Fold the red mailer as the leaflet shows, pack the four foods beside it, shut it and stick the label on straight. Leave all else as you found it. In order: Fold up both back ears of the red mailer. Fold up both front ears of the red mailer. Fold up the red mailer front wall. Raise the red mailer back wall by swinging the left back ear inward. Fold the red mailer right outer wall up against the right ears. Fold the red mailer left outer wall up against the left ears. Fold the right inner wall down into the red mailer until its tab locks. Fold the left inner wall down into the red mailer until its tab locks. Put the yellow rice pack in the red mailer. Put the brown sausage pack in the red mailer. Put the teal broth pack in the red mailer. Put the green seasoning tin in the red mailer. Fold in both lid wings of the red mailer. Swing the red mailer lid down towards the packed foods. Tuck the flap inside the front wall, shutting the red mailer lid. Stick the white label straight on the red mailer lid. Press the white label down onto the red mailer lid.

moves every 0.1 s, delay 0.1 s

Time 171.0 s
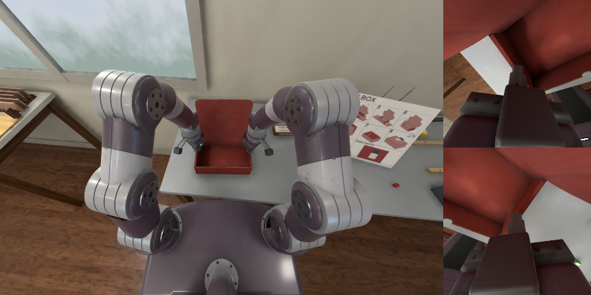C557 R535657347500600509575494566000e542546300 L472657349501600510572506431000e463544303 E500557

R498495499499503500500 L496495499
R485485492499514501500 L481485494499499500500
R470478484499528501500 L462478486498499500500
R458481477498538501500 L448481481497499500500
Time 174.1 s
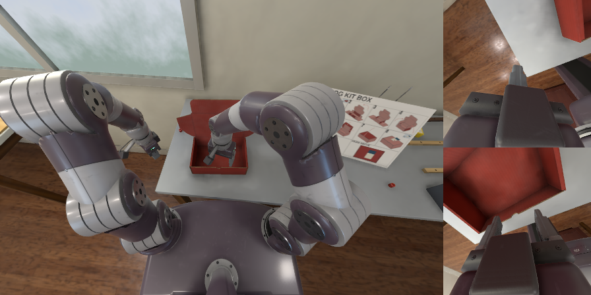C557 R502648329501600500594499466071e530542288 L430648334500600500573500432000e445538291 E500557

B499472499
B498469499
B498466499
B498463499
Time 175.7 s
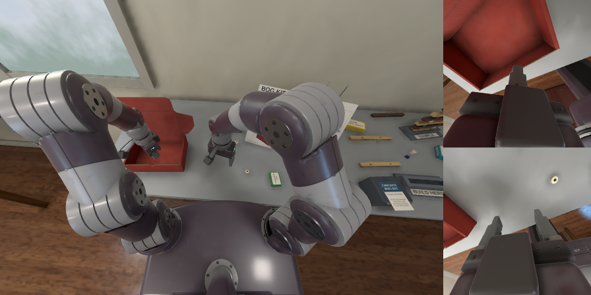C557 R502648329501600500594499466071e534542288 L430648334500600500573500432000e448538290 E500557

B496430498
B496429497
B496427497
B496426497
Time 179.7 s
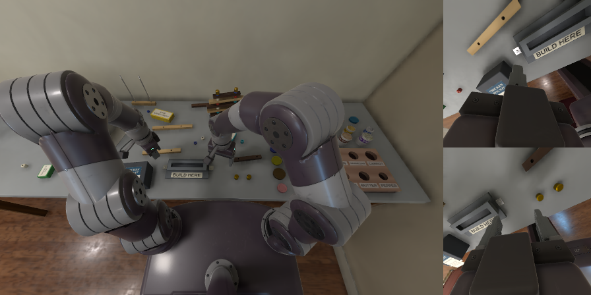C557 R501648329500600500594499466071e531542288 L430648334500600500573500432000e445538291 E500557

B499485499
B500489500
B500493500
B500496500
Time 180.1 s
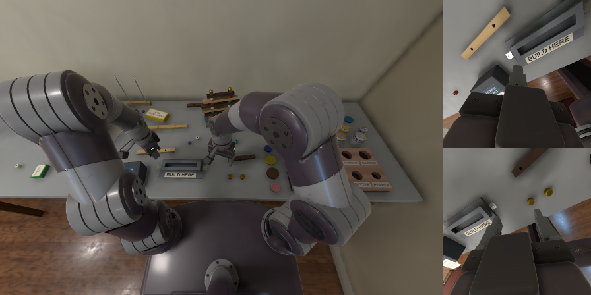C557 R501648329500600500594500466071e529542289 L430648334500600500573500432000e444538291 E500557

B504499500
B516500500
B532500500
B546500501
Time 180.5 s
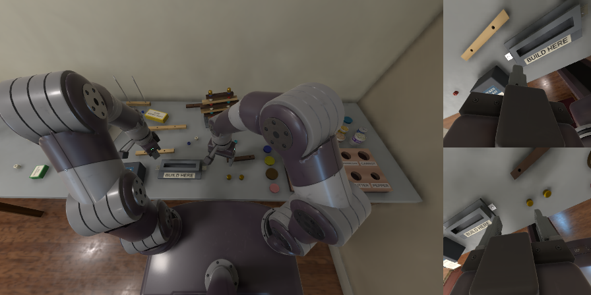C557 R501647330501600501594500466071e530542293 L430647335500600501573501432000e445538296 E500557

B554500501
B556500501
B553500501
B544500501
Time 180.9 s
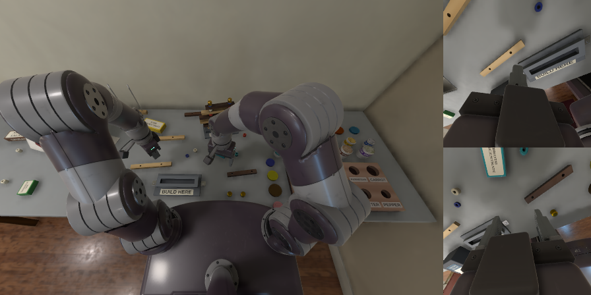C557 R501648328501600499594499466071e530542290 L430648334500600500573500432000e444538292 E500557

B531500501
B515500500
hold
hold
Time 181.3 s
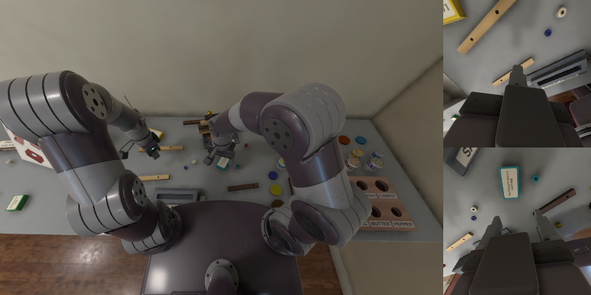C557 R501648327501600499594499466071e530542286 L430648333500600500573500432000e445538288 E500557

hold
hold
hold
hold
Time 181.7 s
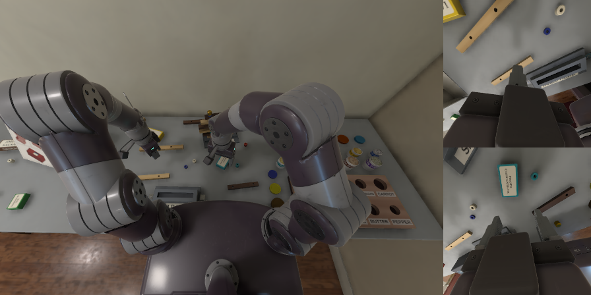C557 R501648329501600500594499466071e530542289 L430648334500600500573500432000e444538291 E500557

hold
hold
R501502502502501500500 L493501514502483502540
R501505506503502499500 L484504531503466503540
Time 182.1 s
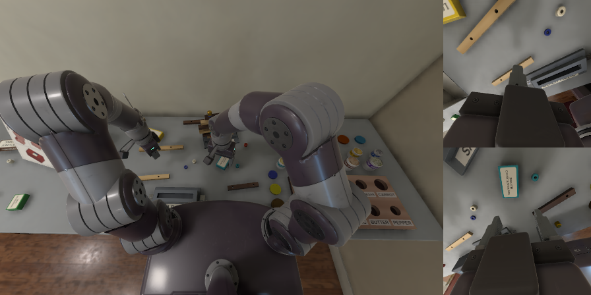C557 R501648329501600500594500466071e530542289 L429648335500600501575500434000e444539293 E500557

R501506508503503498500 L480506538504459504540
R500506508503503498500 L480506538504458504540
R501506507504503499500 L480505537505458504536
R501505506504503499500 L480505537506459504500
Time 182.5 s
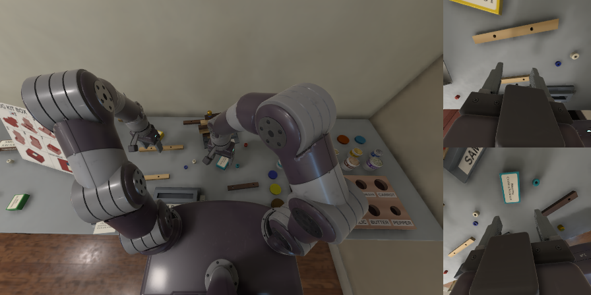C557 R502651332503600504593499463071e528544290 L422650348495600503598506479073e441544300 E500557

R502505506504503499500 L481505537506459503500
R501505507504503499500 L481505538507458503500
R501506507504503499500 L480505538508458503500
R501506507503503498500 L480504537509459503500
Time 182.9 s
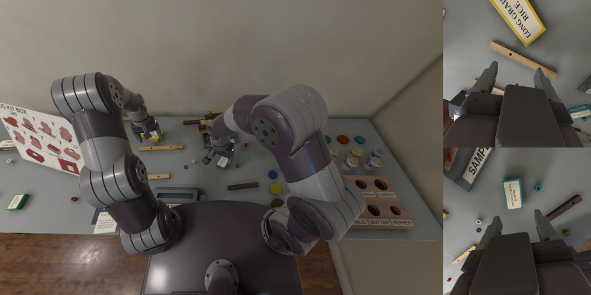C557 R502654335505599510591500458071e526546292 L413653366487599505588509546079e437554313 E500557

R502505507503503498500 L480504537510459503500
R502505507504502499500 L481504537510460503500
R502504505504502499500 L485504529508467503500
R501503503 L489502521506476502500
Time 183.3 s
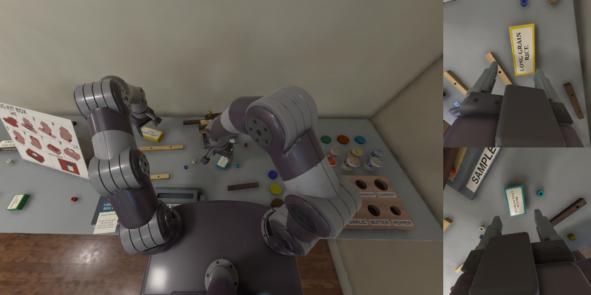C557 R502656338508599514589500454071e525547293 L404656381480598507548503588079e435564322 E500557

R501501501501501500500 L494500511504487501500
L498498503502496501500
hold
hold
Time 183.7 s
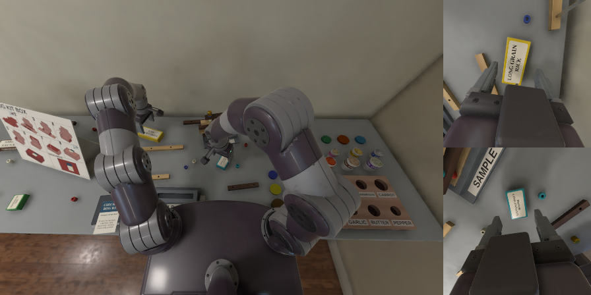C557 R502657339508598515588500453071e525548294 L402656385477597508533500594079e434566323 E500557

L501499500
hold
R501506500
R502518501
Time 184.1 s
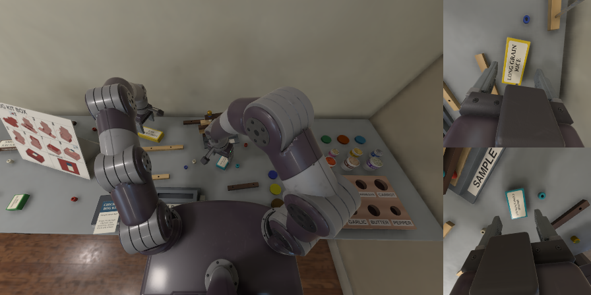C557 R502657339508598515588500453071e525548294 L402656385477597508533500594079e434566324 E500557

R502528502
R502531502
R502526501
R502516500
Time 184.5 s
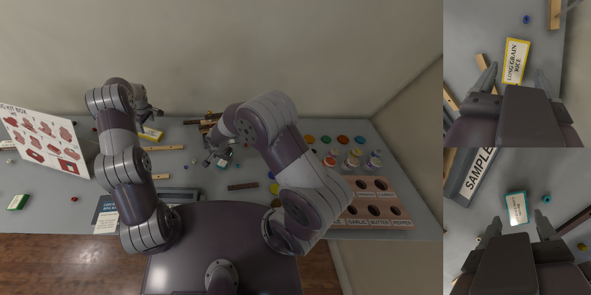C557 R502667340508599515588500453071e521554299 L402656386477597508533500594079e434566324 E500557

R502509499501500500497
R501507499
R501507499500500500497
R501507500
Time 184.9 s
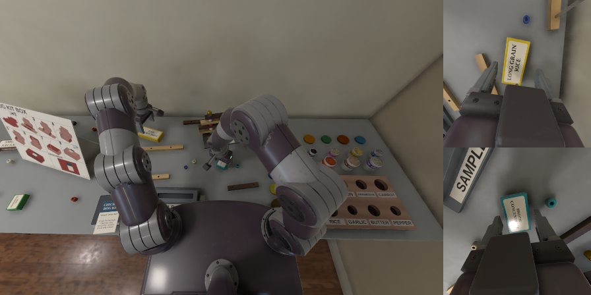C557 R503674341509598516588500453065e519558302 L402656385477597508533500594079e434566324 E500557

R501505500500500501497
hold
R501500499500500500497
hold
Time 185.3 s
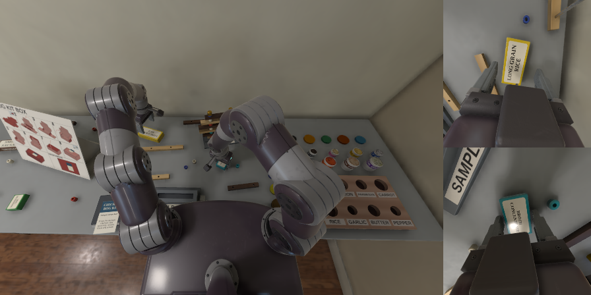C557 R503676341508599515588500453062e519559303 L402656385477597508533500594079e434566323 E500557

R501499499501500500497
hold
R501499499500500500497
hold
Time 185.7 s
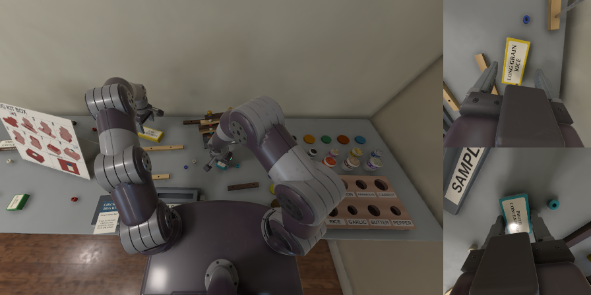C557 R503676341508598516588500453056e519559302 L402656385477597508533500594079e434566323 E500557

R501499499500500500497
hold
R501499499500500500497
hold
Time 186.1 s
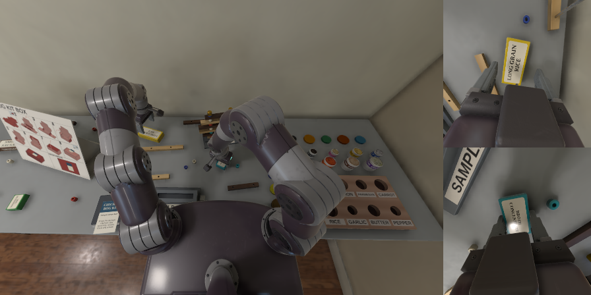C557 R503675341508598515588500453049e519559303 L402656385477597508533500594079e434566324 E500557

hold
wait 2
R500473497
R502448495
R517443493499500501500
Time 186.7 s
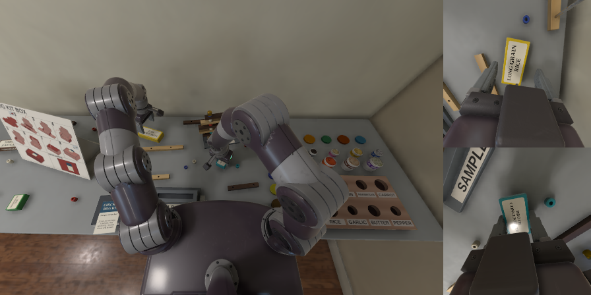C557 R503665340508598516588500453049e523552297 L402657385477597508533500594079e434566323 E500557

R536454491497500501500
R552471492496500502500
R562486493496500502500
R566493493496500502500
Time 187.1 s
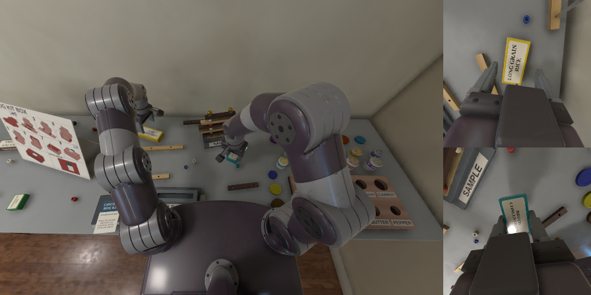C557 R519652338505599512588501453049e533543291 L402656386477597508533500594079e434566324 E500557

R566494492496500501500
R566494491496500501500
R566494491496500501500
R566494492496500501500
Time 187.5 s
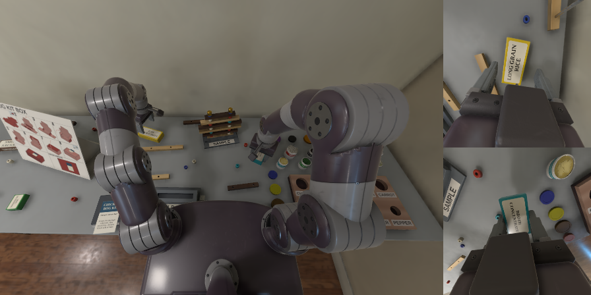C557 R550650335501600506589501454049e549539287 L402656386477597508533500594079e434566324 E500557

R563494493496500501500
R553495494496500500500
R539496495497500500500
R521498497
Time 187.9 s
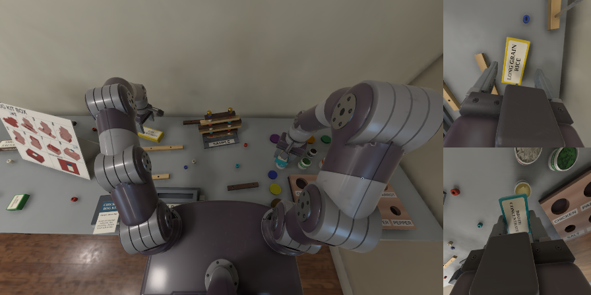C557 R571648333499600501589501454049e557540287 L402656386477597508533500594079e434566324 E500557

R508498498
hold
hold
hold
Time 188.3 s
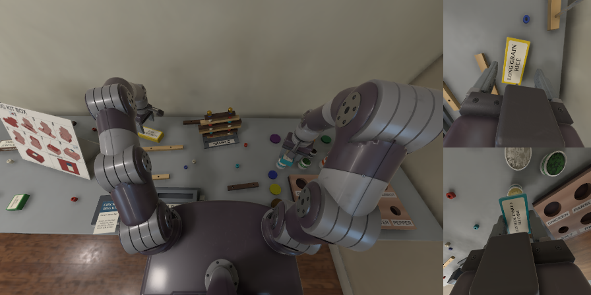C557 R573648332500600500589500454049e558540287 L402656386477597508533500594079e434566324 E500557

hold
L498512497
L496525496
L496532497
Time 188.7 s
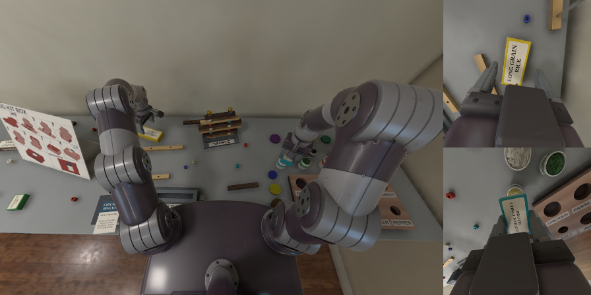C557 R573648332500600500589500454049e558540288 L401660385477597508533500594079e433567324 E500557

L496531498
L497522499
L499512499500500500497
L500507499
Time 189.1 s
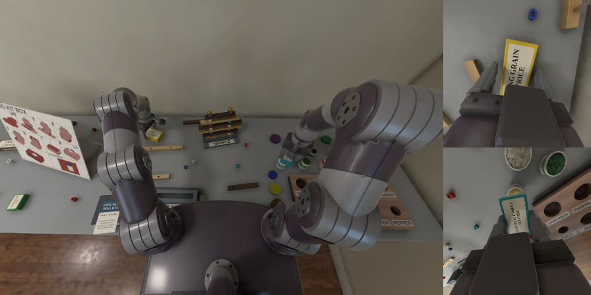C557 R573648332500600500589500454049e558540287 L400672385477597508533500594078e431575327 E500557

L499506499
L499507499501500500497
L499507499
L500504500500500500497
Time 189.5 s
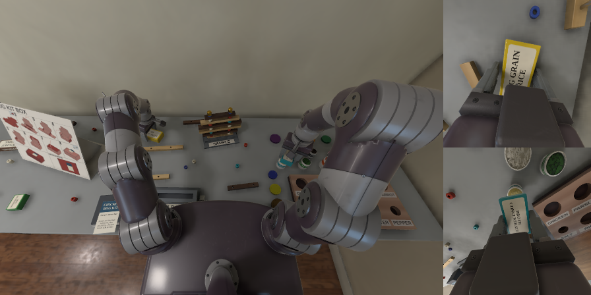C557 R573648332500600500589500454049e558540287 L399675385477597508533500594073e431577328 E500557

L500500500
L500498499500500500497
hold
L500499499501500500497
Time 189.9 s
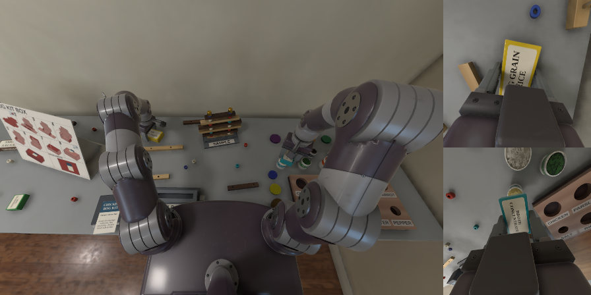C557 R573648332500600500589500454049e558540287 L399675385477597508533500594067e431577328 E500557

hold
L500499499500500500497
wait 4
L500498499
hold
hold
hold
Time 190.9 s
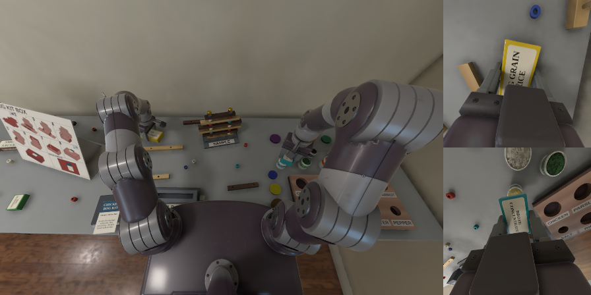C557 R573648332500600500589500454049e558540287 L399675385477597508533500594063e431577328 E500557

L500498499
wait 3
L501490499
L502482498
L503478498
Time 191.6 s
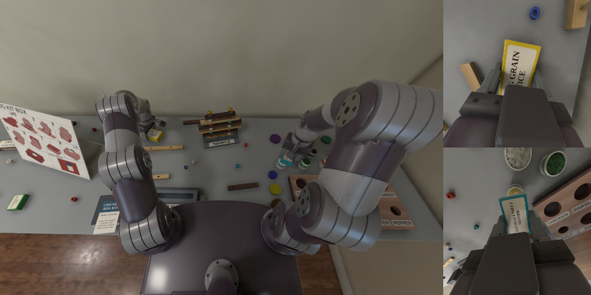C557 R573648332500600500589500454049e558540287 L399672385477597508533500594063e431575327 E500557

L503480498
L502487499
hold
hold
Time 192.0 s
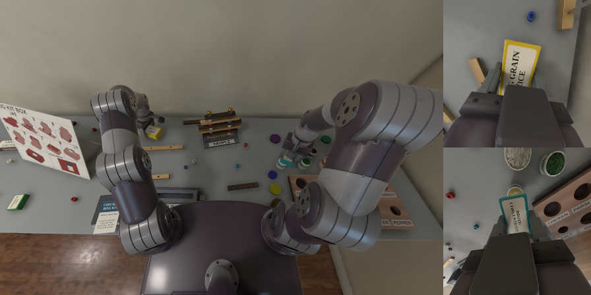C557 R573648332500600500589500454049e558540287 L400667385477597508533500594063e432572326 E500557

L500498499
L501494498
R500493499501500500500 L504473493500502500500
R501486499502500499500 L509452486499505500500
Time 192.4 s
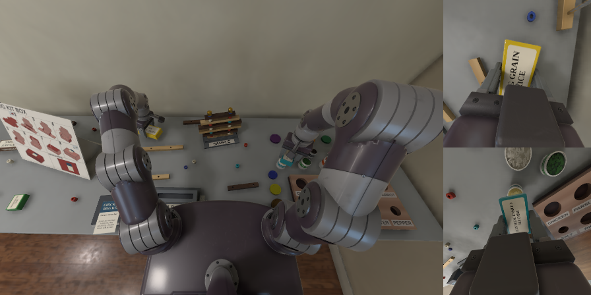C557 R573648332500600500589500454049e558540287 L400666384477597508533500594063e432571325 E500557

R501482499 L514449470498513499500
R501482499502500499500 L518460454496521498500
R501482499503500500500 L519469444494526498500
R500482500503500500500 L519473441494528498500
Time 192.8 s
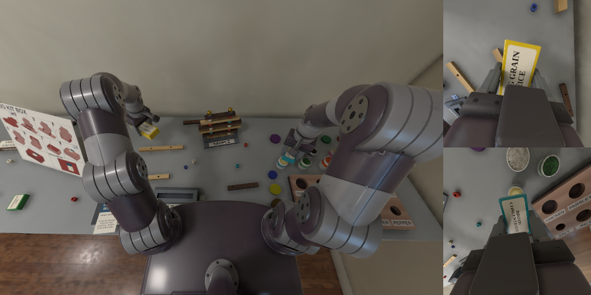C557 R573640333501600504589501454049e556537281 L407646368481598510558503581063e437550309 E500557

R500483500502501499500 L519475441494528498500
R500483500502500499500 L519475441495528498500
R501483499 L519474441495528497500
R501482499502500499500 L519474441496528497500
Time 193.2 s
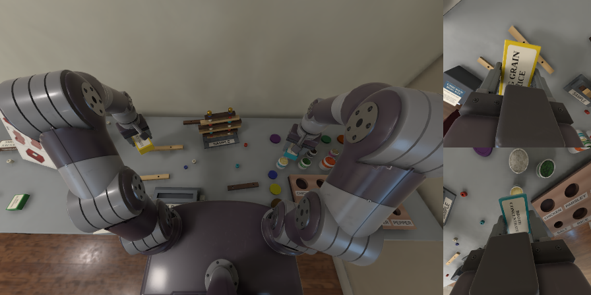C557 R573634333502600506589501454049e554535277 L414637346487599510583506555063e442540293 E500557

R500483500502500499500 L519475441496528498500
R500484500502500499500e498499494 L519475442496528498500e522484447
R501486500502500500500 L515479452496523498500
R501489500 L511485466497516498500
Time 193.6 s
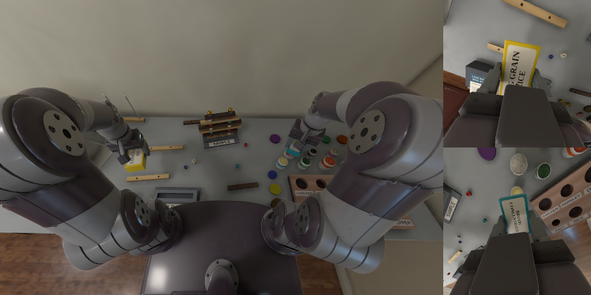C557 R573627334503600509589502454049e552534273 L422627321494599510599505515063e452531266 E500557

R500494500501500500500 L506492482498509499500
L502497493
hold
hold
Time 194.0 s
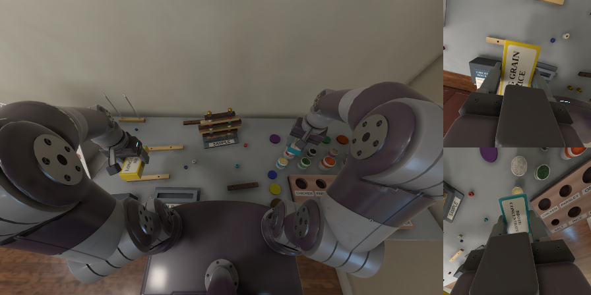C557 R573626333503599510589502454049e552534271 L424625317495600509600504507063e455531261 E500557

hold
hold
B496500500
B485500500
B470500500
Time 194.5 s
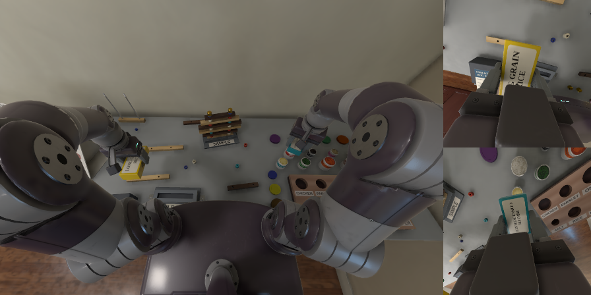C557 R573626333503599510589502454049e552534269 L424626316495600508600504507063e455531259 E500557

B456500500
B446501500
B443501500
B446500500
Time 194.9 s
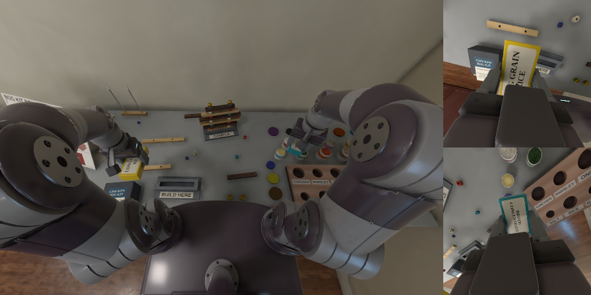C557 R573626333503599510589502454049e552534268 L424625316495600508600504507063e455531257 E500557

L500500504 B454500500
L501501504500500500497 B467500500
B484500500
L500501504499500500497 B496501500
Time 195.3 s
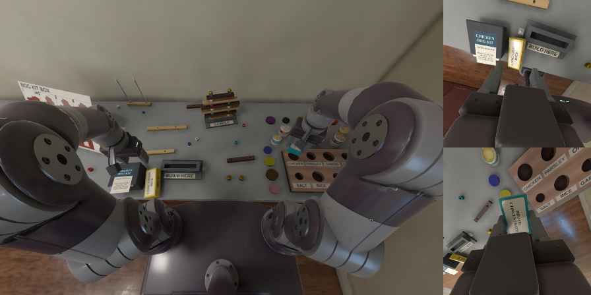C557 R573626334503599511589502454049e552534273 L424625317495599509600504507059e455531263 E500557

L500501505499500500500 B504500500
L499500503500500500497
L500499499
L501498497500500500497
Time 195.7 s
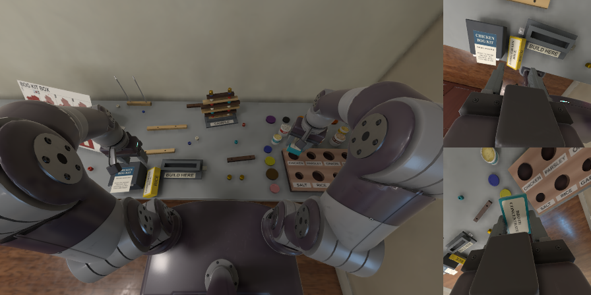C557 R573626333503599510589502454049e552534270 L424625316495600509600504507053e455531259 E500557

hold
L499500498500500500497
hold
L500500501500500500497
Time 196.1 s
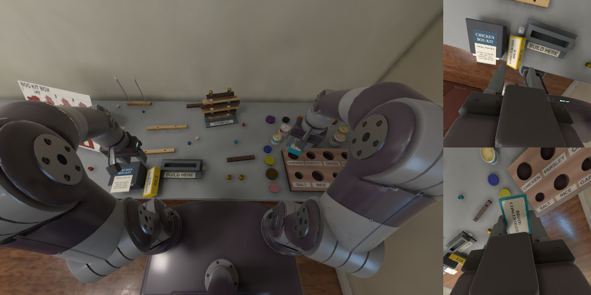C557 R573626334503599510589502454049e552534272 L424625317495600509600504507047e455531261 E500557

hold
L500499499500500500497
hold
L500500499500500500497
